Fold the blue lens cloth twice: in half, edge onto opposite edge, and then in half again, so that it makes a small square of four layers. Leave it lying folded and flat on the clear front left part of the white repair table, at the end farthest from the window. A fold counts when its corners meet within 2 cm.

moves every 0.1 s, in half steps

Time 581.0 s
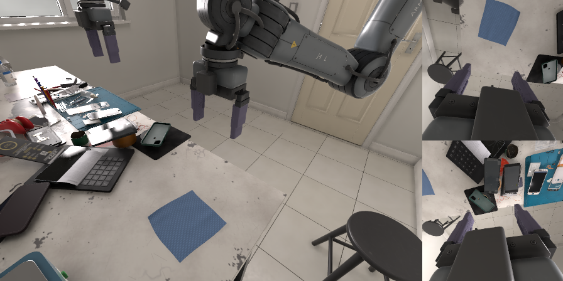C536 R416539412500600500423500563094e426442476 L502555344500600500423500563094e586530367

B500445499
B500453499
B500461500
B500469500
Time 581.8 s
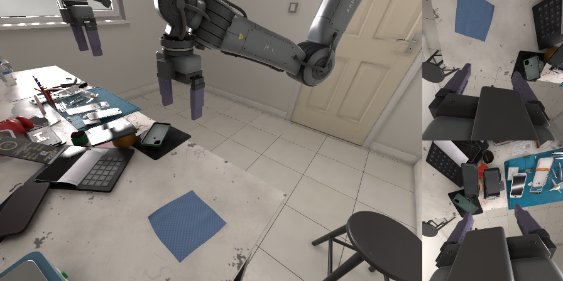C536 R398539427500600500423500563094e405442494 L483555359500600500423500563094e565530384

hold
hold
hold
hold
hold
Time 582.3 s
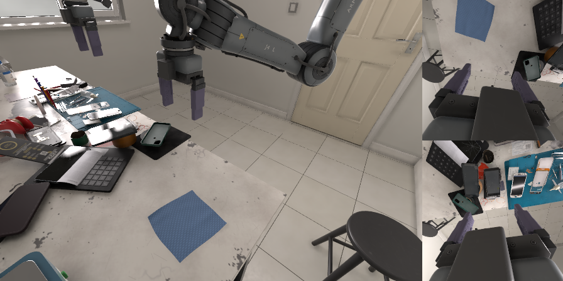C536 R398539427500600500423500563094e405442494 L483555359500600500423500563094e565530384

L498502498500502500500
L492504494498510502500
L487508485496518506500
L481514479494528508500
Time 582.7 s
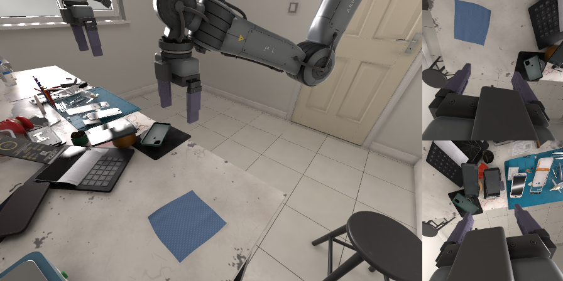C536 R398539427500600500423500563094e405442494 L481556357497600498429499571094e565530384

L475518475494536508500
L467522473492544510500
L465524469490552512500
L479526467490552506500e498498492
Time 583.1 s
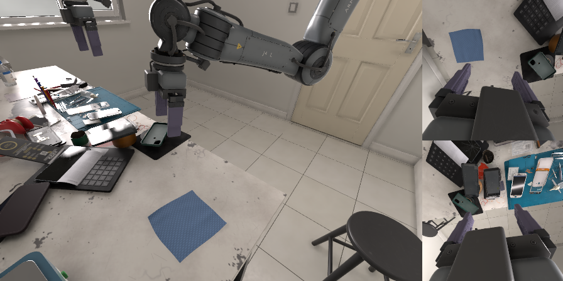C536 R398539427500600500423500563094e405442494 L475561351489599494458501591094e563529385

L499530464492550498500e503500486
L513534463496548494500e502500490
L518534461498550492500e502500492
L520534461498552492500e500498492
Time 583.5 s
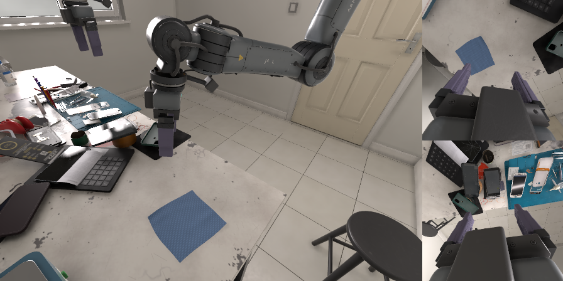C536 R398539427500600500423500563094e405442494 L477569342492600495495505600094e563529383

L522536461498552492500e502500492
L523536463498552492500e502500492
L525534465498550492500e502500492
L523532467500548494500e502498492
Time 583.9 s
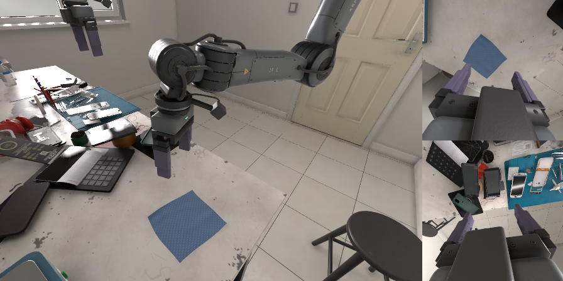C536 R398539427500600500423500563094e405442494 L482576334496600497533504594094e563529381

L523532469500546496500
L523530471500544496500
L523526477502540494500
L521522479502534496500
